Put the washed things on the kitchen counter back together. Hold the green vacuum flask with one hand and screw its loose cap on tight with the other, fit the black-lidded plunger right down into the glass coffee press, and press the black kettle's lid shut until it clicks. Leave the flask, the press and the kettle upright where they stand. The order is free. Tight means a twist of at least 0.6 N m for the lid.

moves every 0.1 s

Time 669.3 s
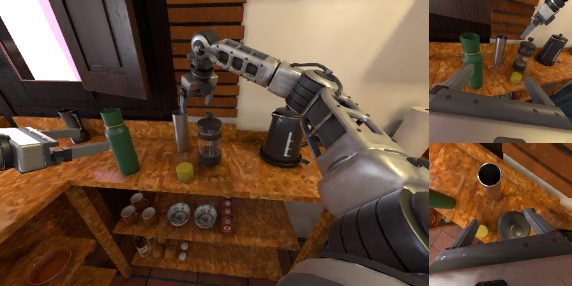C530 R478542392478590538573489568099e551516337 L421544337539530587590506458110e384547220

R483512493499481494500 L487529532502482497500
R485513491499481495500 L487529532502482497500
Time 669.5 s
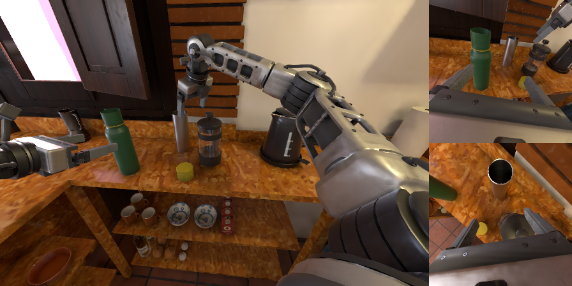C530 R475544390477591534562486578099e548516337 L418550344528527592595505470110e385549223

R487513489498481495500 L488528531501482498500
R489514488498482494500 L488528531501482498500
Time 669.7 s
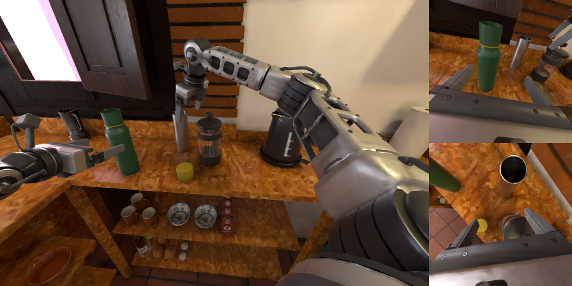C530 R472547388476592530550485586099e546517338 L416556350516526595598503482110e388553228

R490513486499482494500e496500500 L488527530502482497500
R492514485499482494500 L488526527502483497500
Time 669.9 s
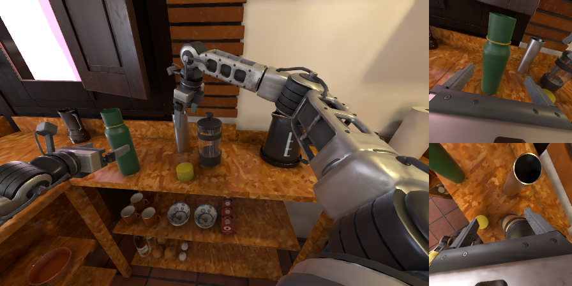C530 R470550384477594526537484591099e545517338 L414562356505525597600501495110e394560233

R494514485499482495500 L491519520501487499500
R495515485498481495500 L494511512500492499500
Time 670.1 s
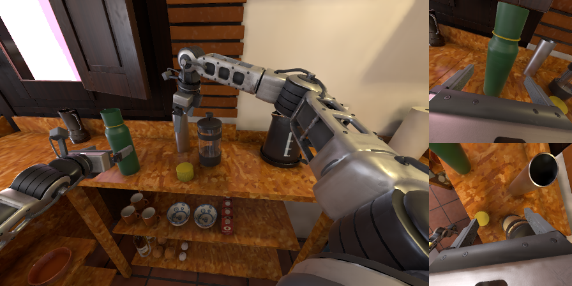C530 R469553381477595522523484596099e545518338 L412565360497524597600501503110e400565237

R496515484498481494500 L497505506
R497514484499482494500 L498503502500498500500
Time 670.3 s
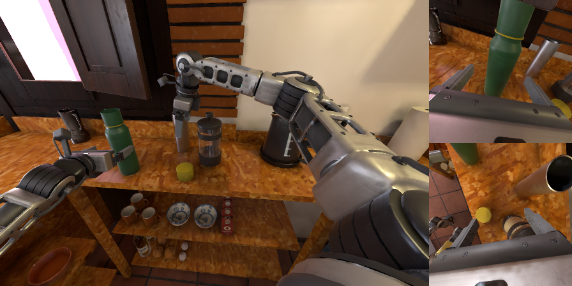C530 R468556378479596518509484598099e544519338 L412566361496524597600500504110e402566238

R498515485499482494500
R499516486499481494500 L500500500
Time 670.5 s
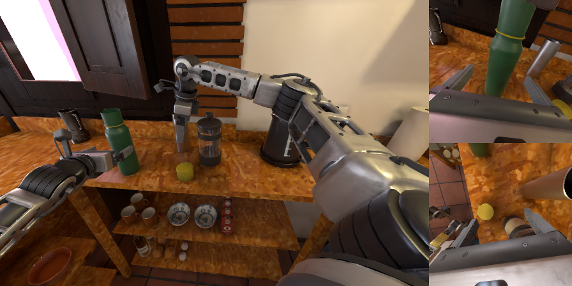C530 R468559375481597514495485599099e544520339 L411566361495524597600500505110e402567238

R499517486498481494500
R499517486498482495500
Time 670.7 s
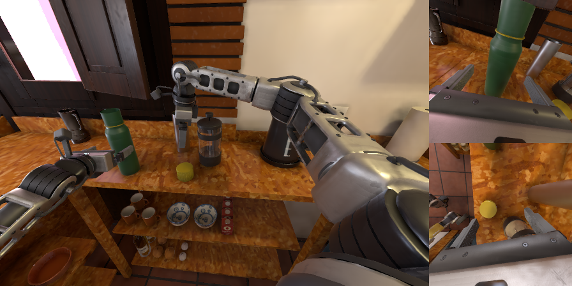C530 R468563372483598510480487597099e543521339 L411566361495524597600500505110e402567238

R500517487499482495500
R501517489499482495500
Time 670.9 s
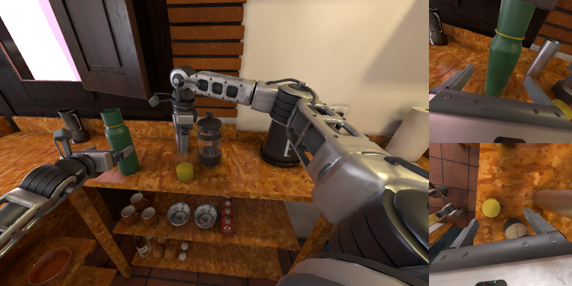C530 R468567369486599508467488594099e543523339 L412566361495524597600500505110e402567238

R501518490499482494500
R501518491499482494500
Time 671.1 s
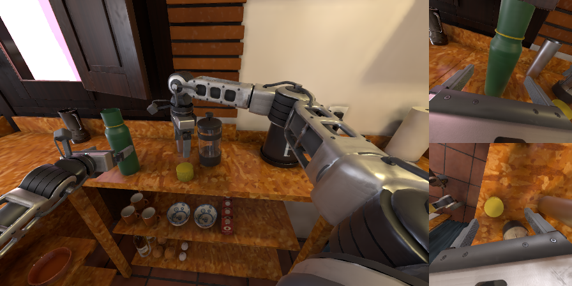C530 R468571367489599505454491588099e542524339 L412566361495524597600500505110e402567238

R501519492498482494500
R501520494498482494500
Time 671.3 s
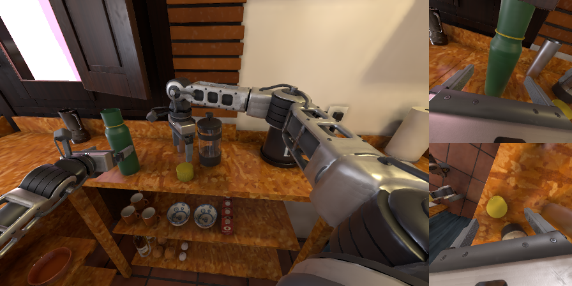C530 R468575365493600502442494581099e540525340 L411566361495524597600500505110e402567238

R501519495499482495500
R502518497499484495500
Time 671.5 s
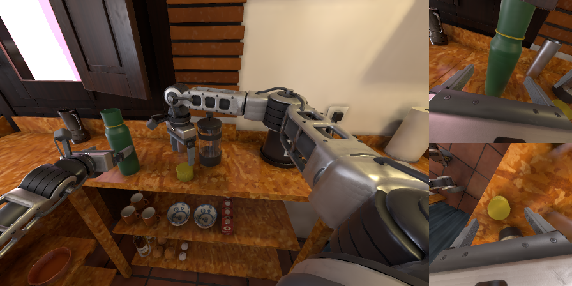C530 R468579364497600501432497573099e539527340 L412566361495524597600500505110e402567238

R502513498499488496500
R501509499499492498500
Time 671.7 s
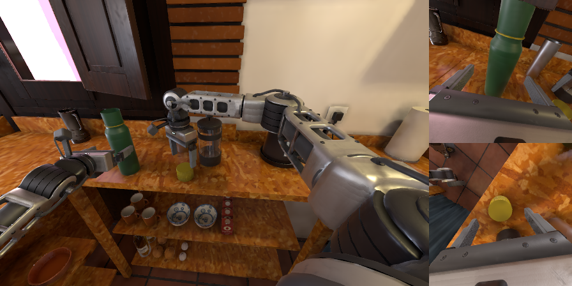C530 R469581364499600500426500567099e537528340 L411566361495524597600500505110e402567238

R500504500500496499500
R500502500
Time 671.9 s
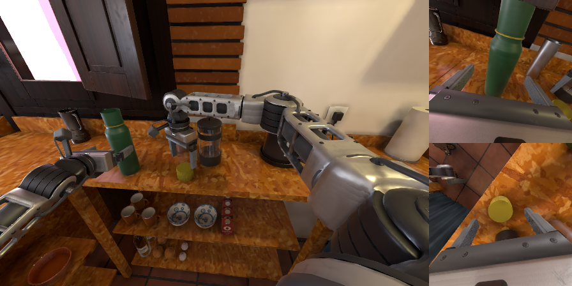C530 R469582364500600500424500565099e537528340 L411566361495524597600500505110e402567238

hold
R500500500500500500500
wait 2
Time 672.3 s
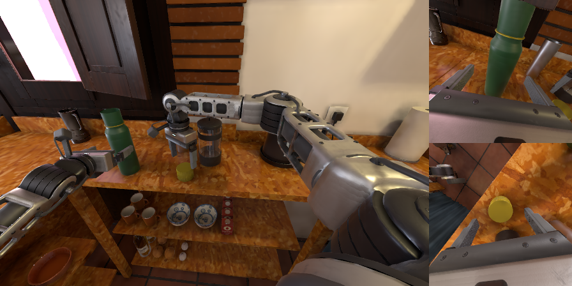C530 R469582364500600500424500565099e537528340 L411566361495524597600500505110e402567238

R500504500500500500487 L500502505500500500488
R500509500 L500503512
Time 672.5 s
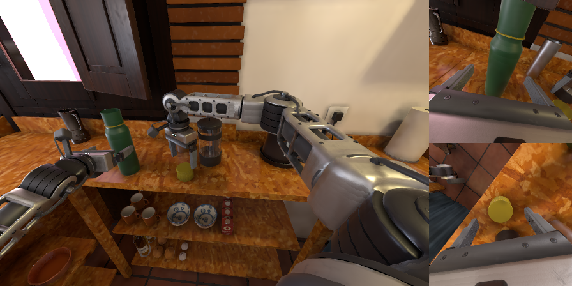C530 R469583364500600500424500565099e537528340 L411566362495524597600500505109e403567239

R500517500 L500505521
R500523500 L499507529
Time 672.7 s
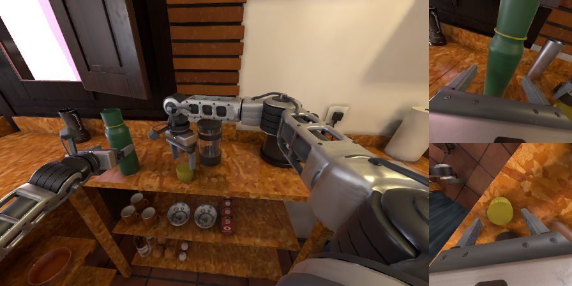C530 R469586364500600500424500565086e537530340 L411567366495524597600500505098e405565242

R500525500e500507500 L499509533
R500524500 L499508531
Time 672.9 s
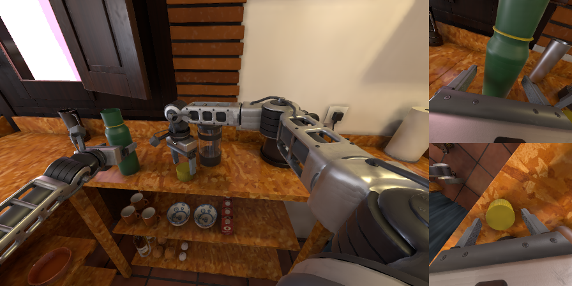C530 R469592364500600500424500565086e537532340 L411569373495524597600500505098e409562248

R500518500 L499506523
R500513500 L499503515
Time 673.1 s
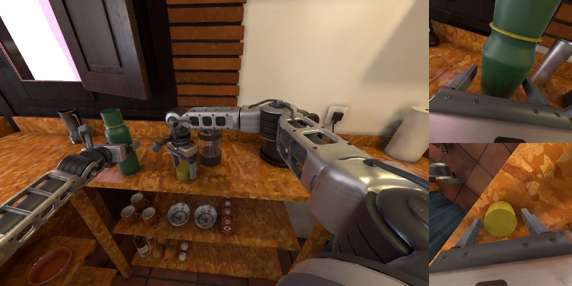C530 R469596364500600500424500565086e536533340 L411571379495524597600500505098e413558253

R500506500 L499501508
hold
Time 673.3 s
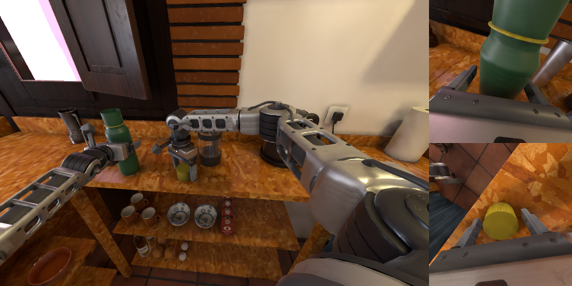C530 R469598364500600500424500565086e536534340 L411571381495524597600500505098e415556255

hold
R500499500500500500460 L500500499500500500460
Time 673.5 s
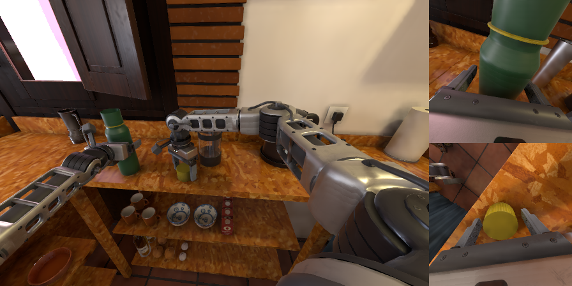C530 R469598364500600500424500565086e536534340 L411571381495524597600500505098e415556255

R500500500500500500460 L500500499500500500460
R500500500500500500460 L500500500500500500460
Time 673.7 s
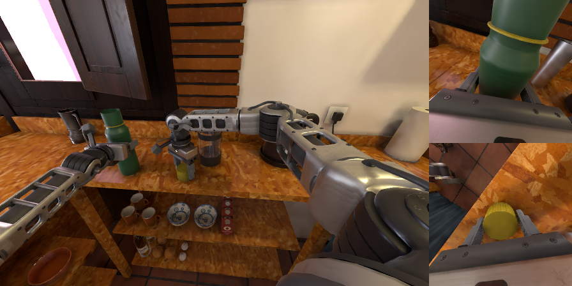C530 R469597364500600500424500565061e536534340 L411571381495524597600500505073e415556255

R500500500500500500490 L500500500500500500490
R500499500500500500490 L500500500500500500490
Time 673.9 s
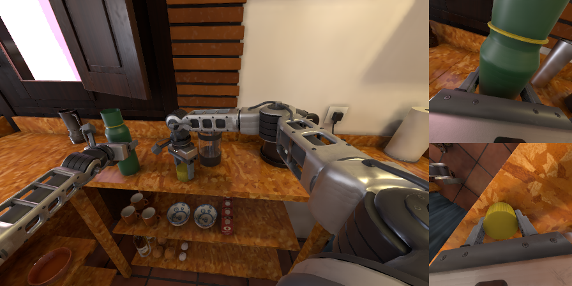C530 R469597364500600500424500565061e536534340 L411571381495524597600500505073e415556255

R500495500500499500490 L500498500500500500490
R500489500501498500500 L500495500
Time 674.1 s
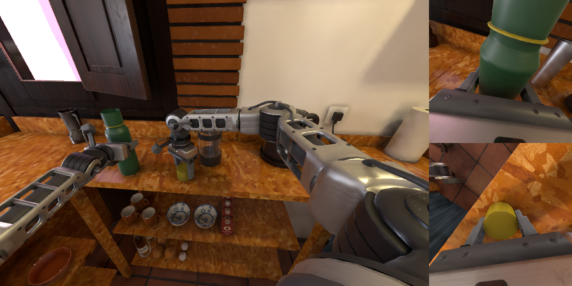C530 R469597364500600500424500565061e536534340 L411571381495524597600500505073e415556255

R500480501502494501500 L501490498502500503500
R499471500504489501500 L503485495505500506500
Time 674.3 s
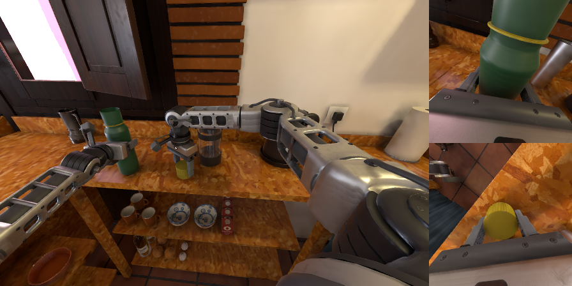C530 R469593364500600501422499562061e537532340 L411569380495523597600502505073e415556254

R498464500505485501500 L505487491506500508500
R497461499506483501500 L506488489508501508500
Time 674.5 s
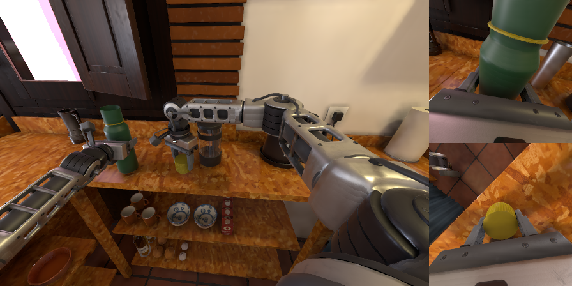C530 R468587364499600504417497556061e538529340 L412567379494520598600506505073e414560252

R496461499506483501500 L507491488508501509500e513536489
R495462498506483501500 L507493487508500509500e528544490
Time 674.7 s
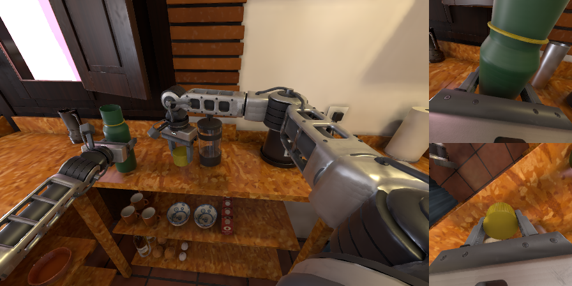C530 R467577364497600509409493541061e539526340 L413565376493512599599514505073e416567250

R493463497506482501500 L506495486508499510500e532540491
R492463496506482501500 L505496486508499510500e526530490
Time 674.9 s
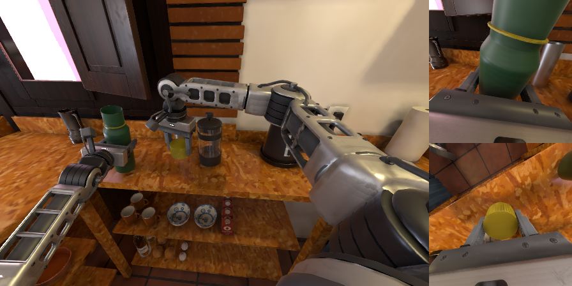C530 R466571364495599512406491532061e539522339 L414564374492508599598519506073e422576248

R490464496506483501500 L505496487508500509500e519523490
R489464495506483501500 L505496488507500508500e512518490
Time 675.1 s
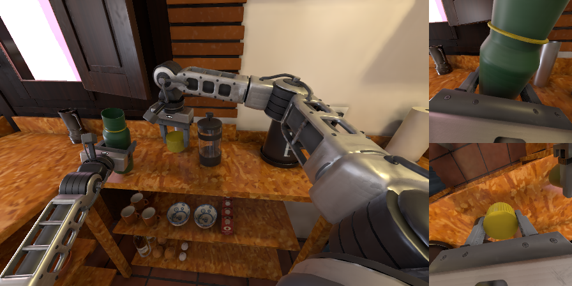C530 R464561363492598517402489516061e538519339 L415564370491500600596527508073e426581245

R487464494506482501500 L505497491505500506500e508512492
R485464493506482501500 L504497494503500504500e505506495
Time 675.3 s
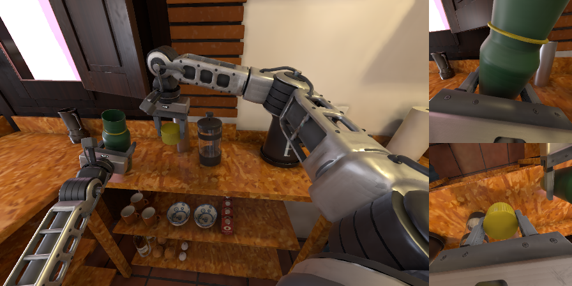C530 R461553362489597520401488502061e537516338 L416563368491496600594531510073e428584244

R483465492506482502500 Le503503498
R482467491507483502500 L501499499501500501500
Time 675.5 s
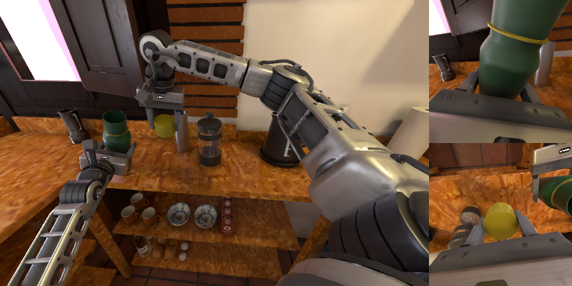C530 R458547360486597522401487491061e535513337 L417563367491494599594533510073e429584243

R480469489507483501500
R478470489506483501500
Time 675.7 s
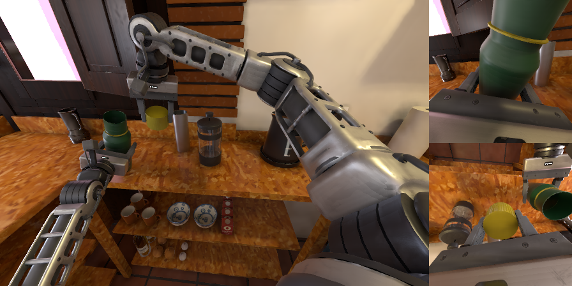C530 R455540358482595524403487478061e532510336 L417563367491494599594533510073e429585243

R476473488506483502500
R474476487506483502500 L500499500
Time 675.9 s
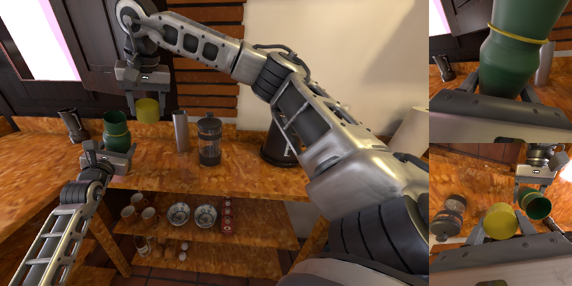C530 R448533355476594526408487462061e528507335 L417563367491494599594533510073e429585243

R470479485506482501500
R468483485506482501500e479489491
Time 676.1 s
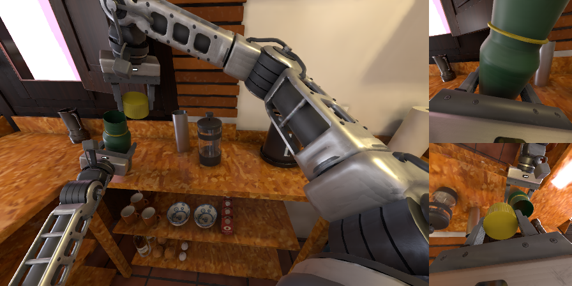C530 R442528352472592527414489450061e524505333 L417563367491494599594533510073e429585243

R471492489506485502500
R476500494505488502500
